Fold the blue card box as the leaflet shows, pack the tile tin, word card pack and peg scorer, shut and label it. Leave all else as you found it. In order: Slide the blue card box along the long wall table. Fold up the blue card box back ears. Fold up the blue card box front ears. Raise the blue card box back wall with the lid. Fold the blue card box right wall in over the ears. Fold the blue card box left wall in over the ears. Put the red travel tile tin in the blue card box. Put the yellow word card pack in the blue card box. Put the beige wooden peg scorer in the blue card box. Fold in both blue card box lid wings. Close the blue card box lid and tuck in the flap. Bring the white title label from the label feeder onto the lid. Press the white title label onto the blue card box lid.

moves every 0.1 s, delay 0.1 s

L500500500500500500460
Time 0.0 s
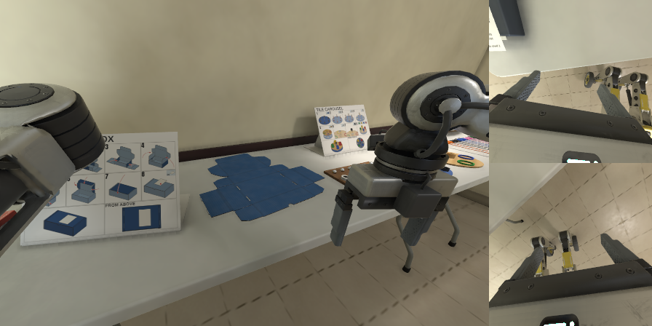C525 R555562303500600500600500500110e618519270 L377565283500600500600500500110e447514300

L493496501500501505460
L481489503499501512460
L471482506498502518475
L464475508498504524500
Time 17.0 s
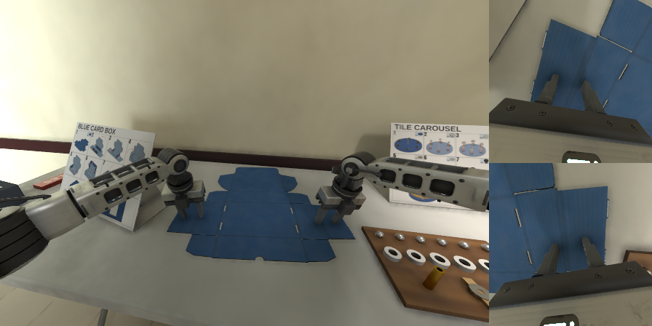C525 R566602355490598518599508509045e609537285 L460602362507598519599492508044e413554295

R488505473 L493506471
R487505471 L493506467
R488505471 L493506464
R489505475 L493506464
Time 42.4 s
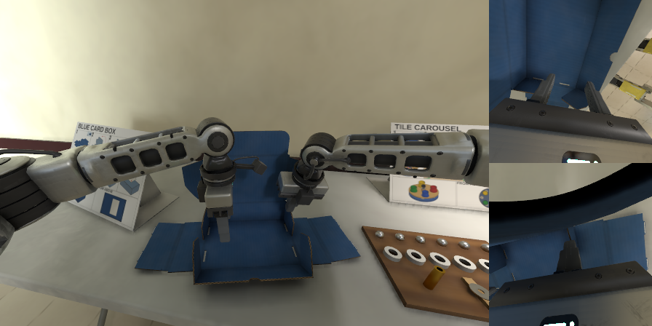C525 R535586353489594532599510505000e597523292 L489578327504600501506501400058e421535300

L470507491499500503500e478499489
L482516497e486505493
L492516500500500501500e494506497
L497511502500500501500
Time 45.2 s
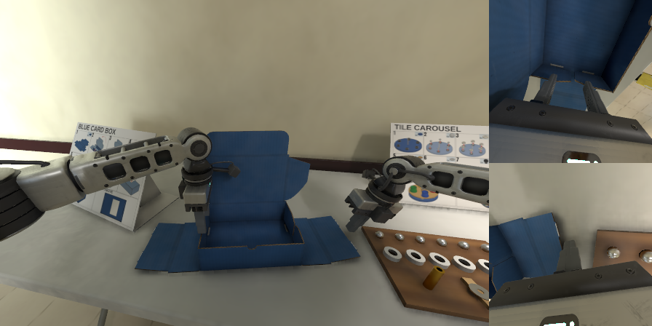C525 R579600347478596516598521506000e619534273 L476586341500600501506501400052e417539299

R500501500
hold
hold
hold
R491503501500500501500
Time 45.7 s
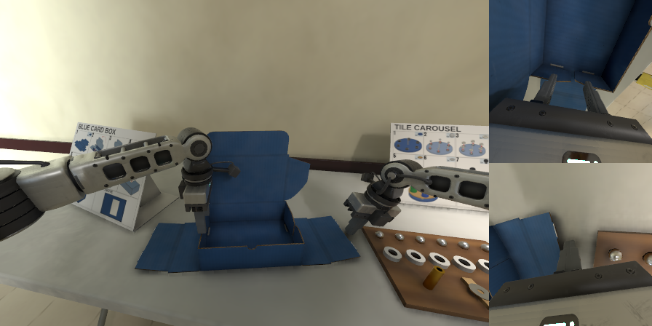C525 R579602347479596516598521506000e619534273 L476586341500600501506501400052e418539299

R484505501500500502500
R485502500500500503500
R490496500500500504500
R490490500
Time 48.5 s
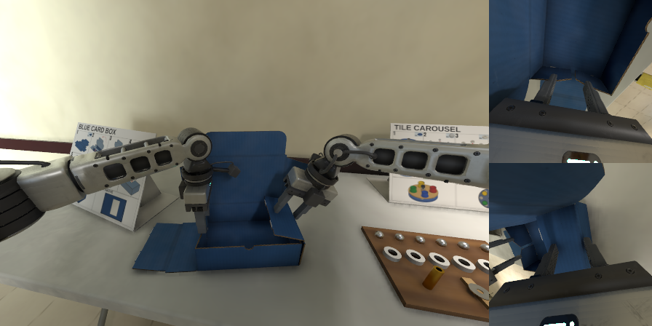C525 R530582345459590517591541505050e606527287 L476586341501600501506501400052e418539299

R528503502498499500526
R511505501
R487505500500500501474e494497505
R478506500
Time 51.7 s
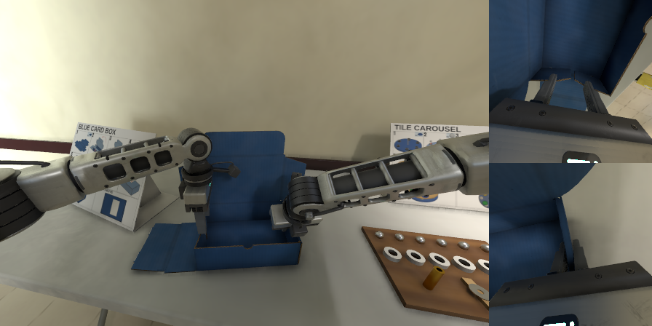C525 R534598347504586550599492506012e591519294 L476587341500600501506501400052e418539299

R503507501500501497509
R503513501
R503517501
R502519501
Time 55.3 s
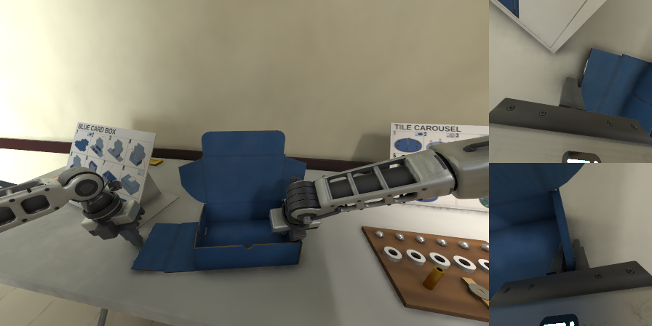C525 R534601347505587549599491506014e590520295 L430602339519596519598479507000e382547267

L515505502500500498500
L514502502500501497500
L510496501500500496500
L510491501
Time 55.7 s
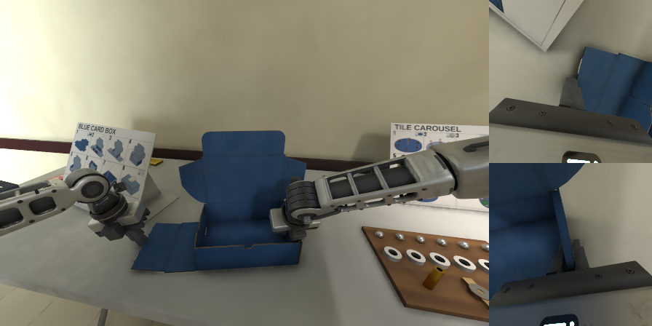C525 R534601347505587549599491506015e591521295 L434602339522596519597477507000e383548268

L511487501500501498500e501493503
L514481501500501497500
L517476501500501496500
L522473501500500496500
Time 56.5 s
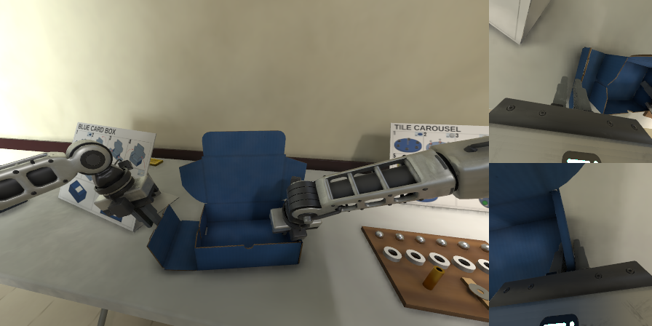C525 R534601347505587549599491506014e591521295 L445584340530594519595469507013e386543273

L519485502500500499523
L521490502
L522496502500500499522
L522503502500500498500
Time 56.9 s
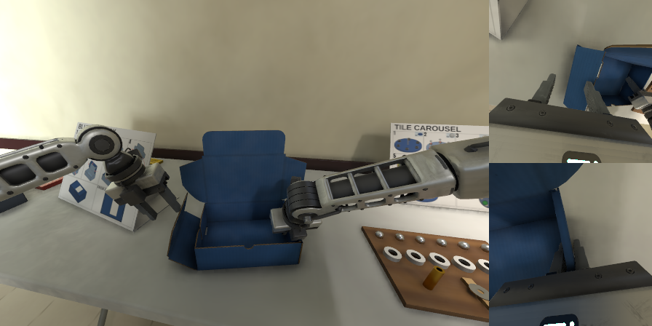C525 R534601347505587549599491506014e591521295 L455577340532593520594466506070e390541278

L523509502500500496506
L525514502500500495500e508505508
L525516502500500496492e508506508
L527514502500501497500e510506510
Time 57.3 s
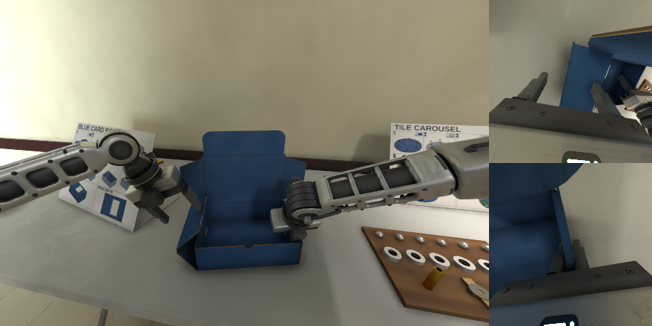C525 R534602347505587549599491506014e591521295 L466582341538590520592460507084e394545282

L527510502500501498466e513506512
L523505502501500500500e512501511
L517504501501499501500
L509503501501499501500
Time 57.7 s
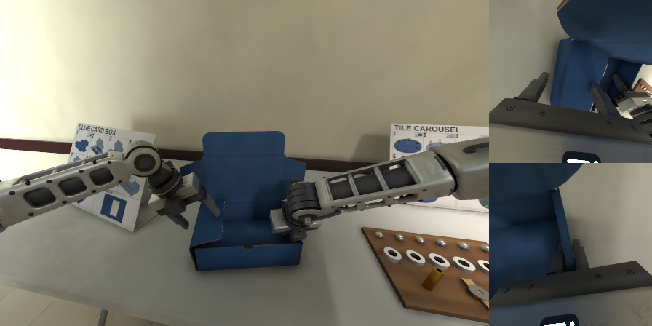C525 R534601347505587549599491506014e591521295 L476585342540589521591458506067e398545286

hold
hold
hold
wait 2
L501504502502499508495
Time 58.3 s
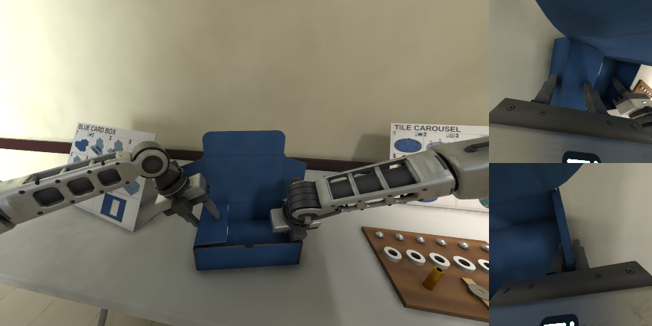C525 R534601347505587549599491506014e591521295 L478585342539589522591459506051e399545287

L503508504504498516492
L504511505505498519500
L504514504506499519497
L503517504507500518500
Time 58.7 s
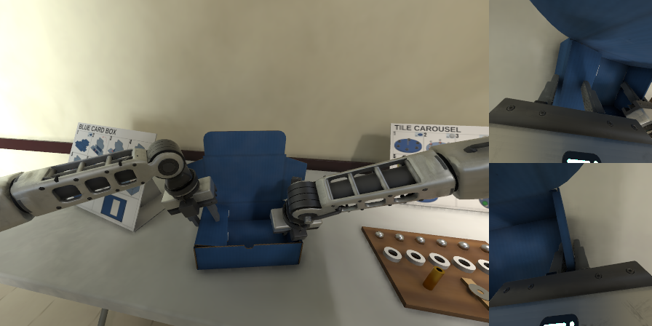C525 R535601347505587549599491505014e591521295 L478587343520594527597478507044e405542292

L503520503508500517500
L501524503509500513500
L499524503510500510500
L494518502509501510500e506501503
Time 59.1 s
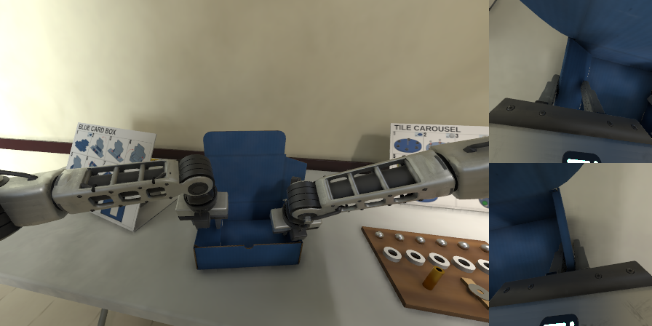C525 R534601347505587549599491505014e591521295 L478593344494592539600503507042e414541297

L490510502508501510494
L489503502505500509500
L489502501501500508474
L492501501
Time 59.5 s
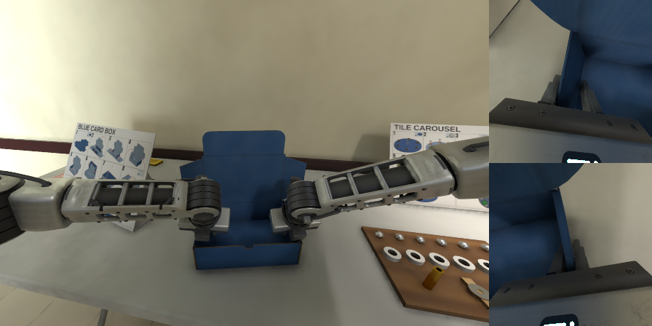C525 R534601347505587549599491506014e590521295 L475597344483586549599516506038e416540298

L499503500500500500490
L499503500500499496490
L500504500500499494500
L499504500500499497500
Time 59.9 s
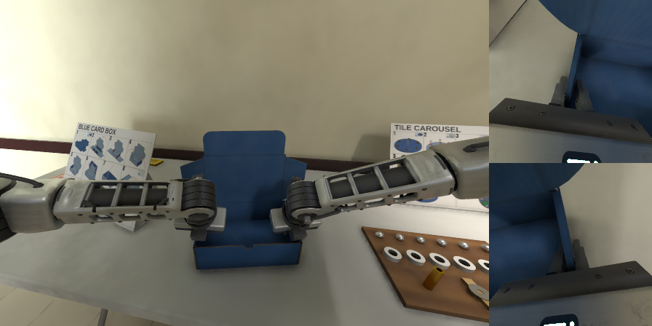C525 R534601347505587549599491506014e591521295 L473597344486586549599513506016e413541296

L499503500500499501494
hold
hold
hold
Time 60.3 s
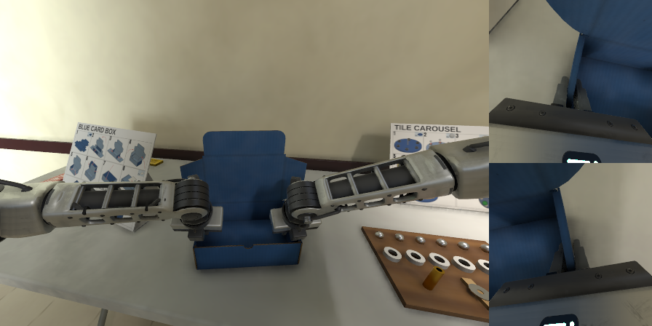C525 R534601347505587549599491506014e591521295 L473597344490586550599508506013e411541295

hold
hold
L499509501499499503508
L499515501
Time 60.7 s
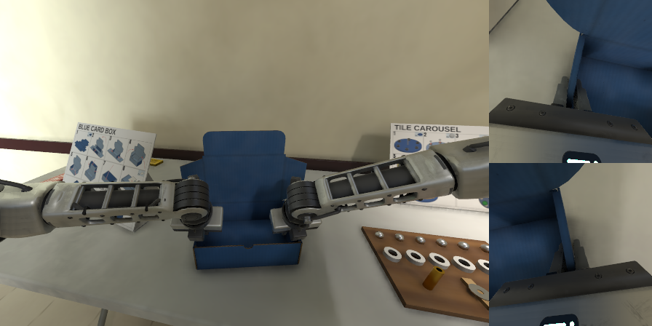C525 R534601347505587549599491506014e590521295 L473597344490586550599508506012e411542295

L499519500
L499521500499499502500
L499520500
L499522500
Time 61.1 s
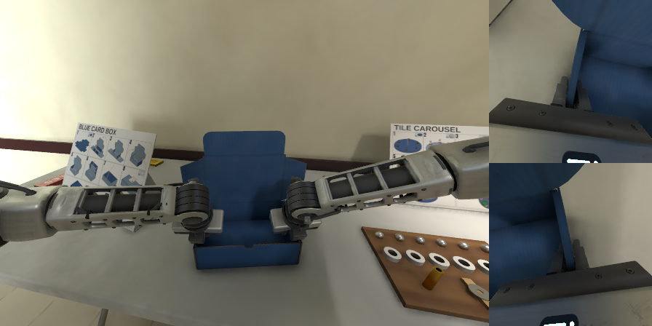C525 R534601347505587549599491506014e590521295 L473600345490586550599508506014e411543296

hold
hold
L500519501
hold
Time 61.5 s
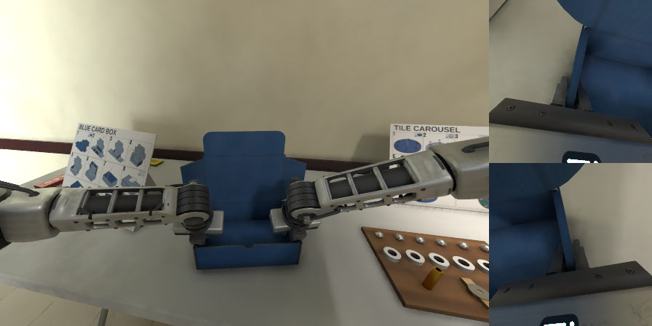C525 R534601347505587549599491506014e590521296 L473601345489587548599508507014e411544296

R500505501502500498520 L500517501501500502520
R500503501 L500510501
R500499501 L500501501
R500489501 L500488502e503490502
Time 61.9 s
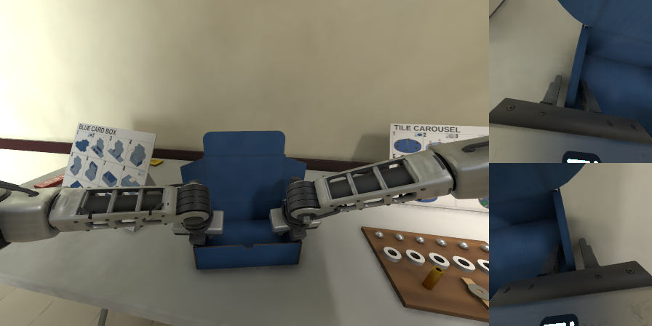C525 R534601347506587549599490506034e590521295 L473601344490587547599508506034e411544296

R500477501 L500477502503500502500
R500469501 L499470501
R500467499 L499469499500499500540
R500464494e505479488 L498468497496498499540
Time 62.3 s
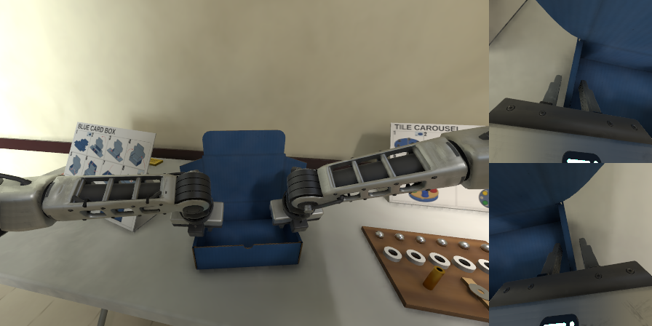C525 R534592347507586550599489506034e591516293 L473592344488586549599510506034e411539295

R500464486 L496468493491497498521
R500476476 L493473488483495495500
R500490472 L491480484475493492500
R500498481 L490489480472492491500e497496498
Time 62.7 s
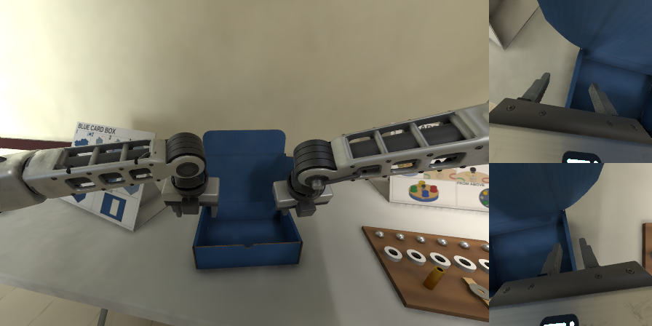C525 R534578339507586551599489506034e595507286 L471578340491595530599506511076e410532294

L489495479474492491500
L493498487484495494500
R500502500 L498501495
hold
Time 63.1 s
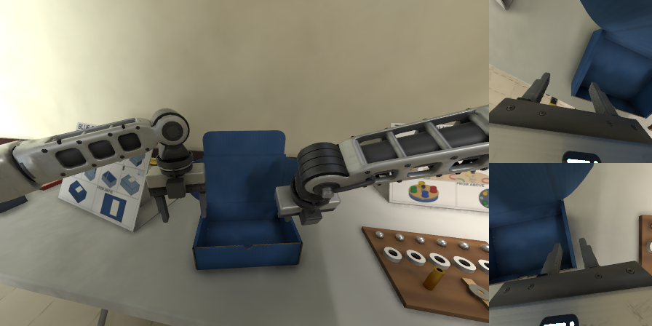C525 R534578336507586551599489505034e595507286 L467576333500600500598500519076e408533293

L500501500
hold
hold
B500500498
B500500494
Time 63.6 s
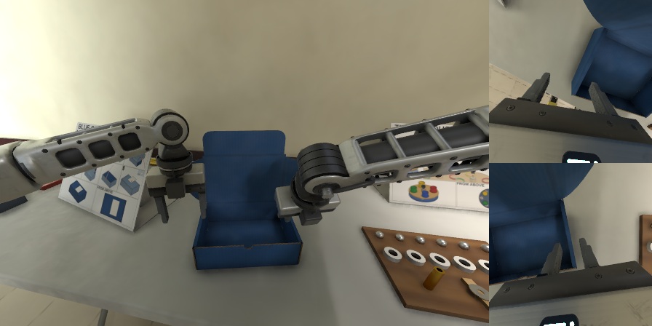C525 R534578336507586550599489505034e595507286 L467576333500600500598500519076e408533293

B499500489
B498500482
B498500476
R501500500 L501500500 B498500470
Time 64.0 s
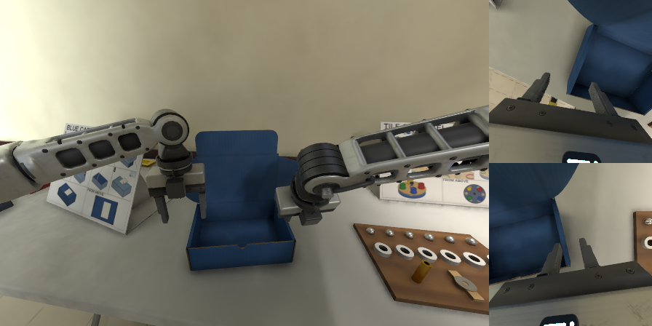C525 R534578336507586550599489505034e595507287 L467576333500600500598500519076e408533292

B498500464
B497500459
B496500454
B496500448
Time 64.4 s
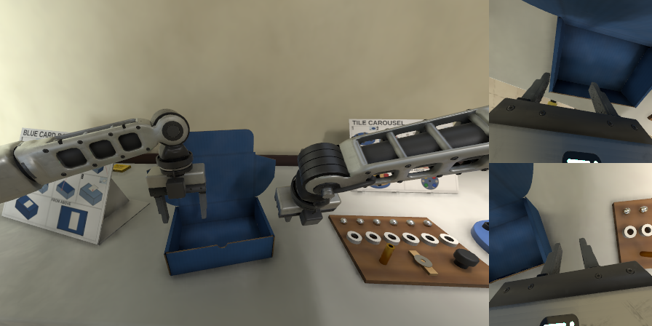C525 R534578336507586550599489505034e595507286 L467576333500600500598500519076e409533293

L501500500 B496500443
R501500500 B496501439
B495501436
B495500432
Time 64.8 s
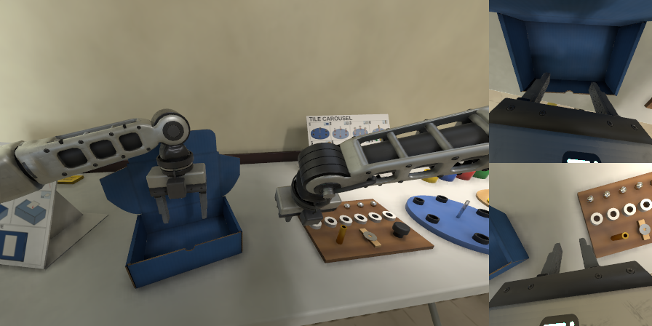C525 R535578336507586550599489505034e594507288 L467576333500600500598500519076e407533291

B495500428
B495500425
L500500500 B494501422
B494501420
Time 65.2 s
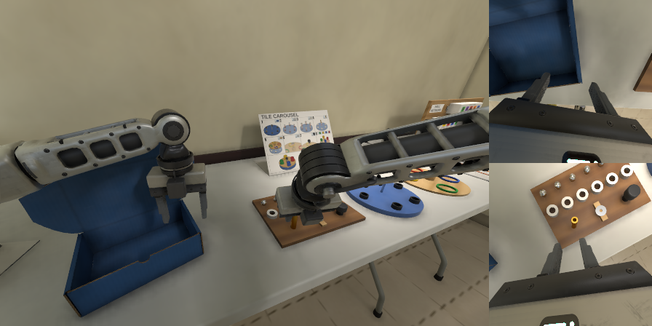C525 R535578336507586550599489506034e594507289 L467576333500600500598500519076e407533291

B494500419
B494500418
B494500416
R500500499 L500500500 B494501416
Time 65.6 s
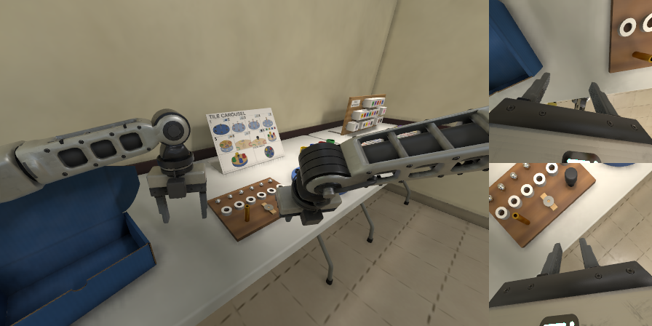C525 R535578336507586550599489506034e593507289 L468576333500600500598500519076e406533291

B494501416
B494500417
B494500418
B494500419
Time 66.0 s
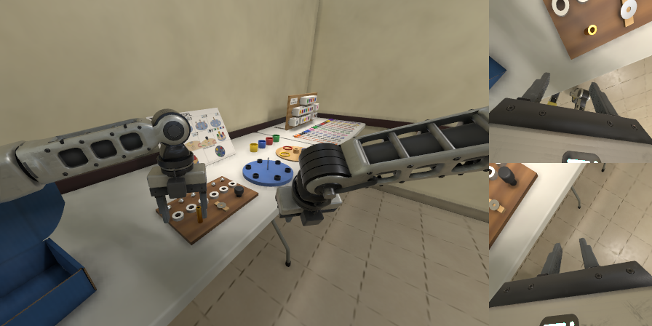C525 R535578336507586550599489506034e594507289 L468576333500600500598500519076e406533291

B494501421
B494501424
B494500427
B495500429
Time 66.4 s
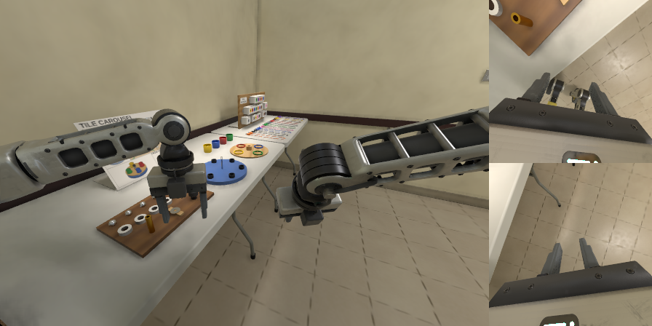C525 R535578336507586550599489506034e596507286 L468576333500600500598500519076e409533294

B495500433
B496501437
B496500441
B496500446
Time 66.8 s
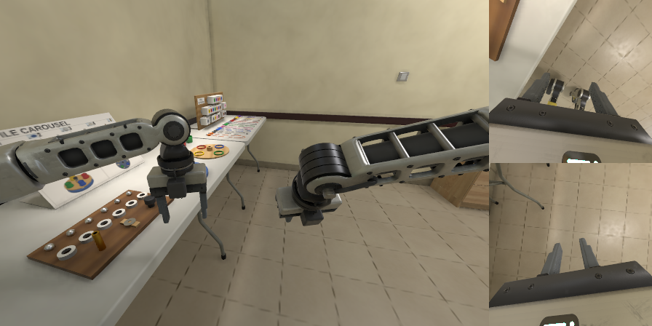C525 R535578336507586551599489506034e594507288 L468576333500600500598500519076e407533292

B496500451
R499500500 L499500499 B497500456
B497500461
B497500467
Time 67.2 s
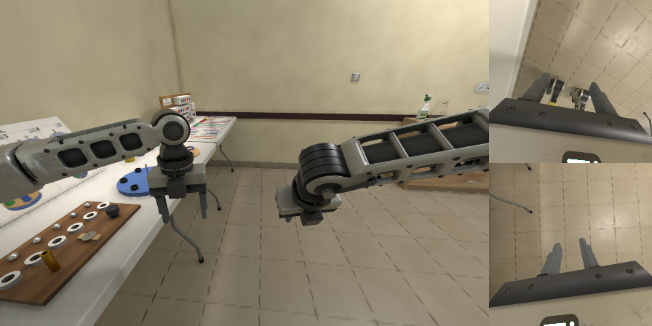C525 R534578336507586550599489506034e596507286 L467576333500600500598500519076e409533293

B498500473
B499500478
R499500501 B499500484
L499500500 B499500491
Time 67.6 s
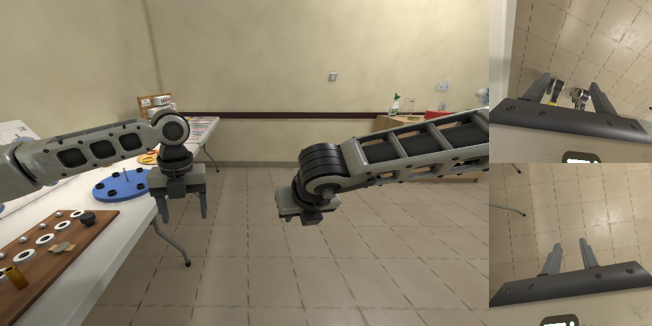C525 R534578336507586550599489505034e595507286 L467576333500600500598500519076e409533293

R499500500
B496500498
B488500496
B480500494
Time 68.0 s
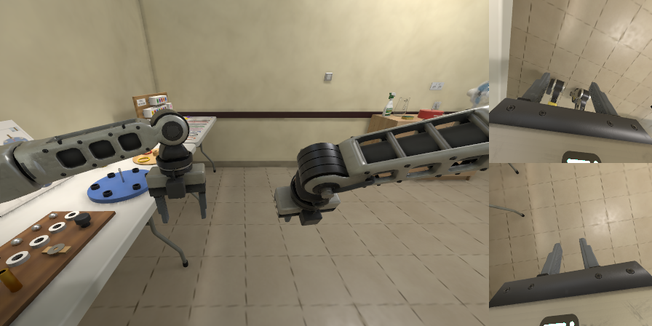C525 R534578336507586550599489505034e595507286 L467576333500600500598500519076e408533293

B473501492
B466501489
B458500487
B452500485
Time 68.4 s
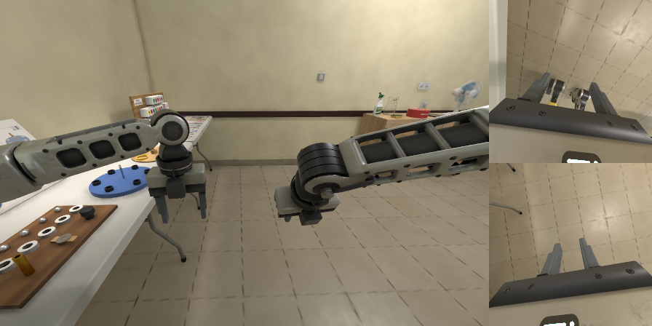C525 R534578336507586550599489505034e595507286 L467576333500600500598500519076e409533293

B447501483
B443501481
B439501480
B435501480
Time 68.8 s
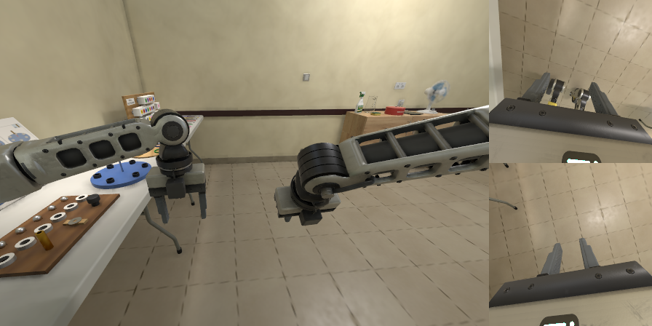C525 R534578336507586550599489505034e595507290 L467576333500600500598500519076e408533296

B432502479
B431502478
B430502477
R501500500 B430501478
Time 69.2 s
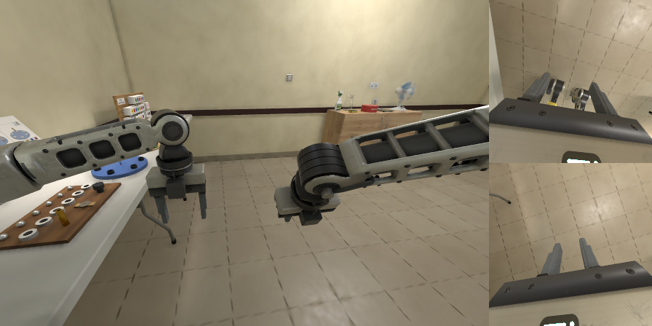C525 R534578336507586551599489505034e595507291 L467576333500600500598500519076e408533296

B431501478
B433501478
B435501479
B438501481
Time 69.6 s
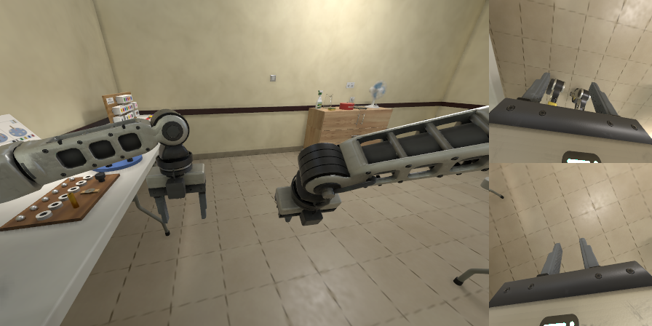C525 R534578336507586551599489505034e596507286 L467576333500600500598500519076e408533293

B443501482
R499501500 B448501483
R499501501 B454501485
B460501487
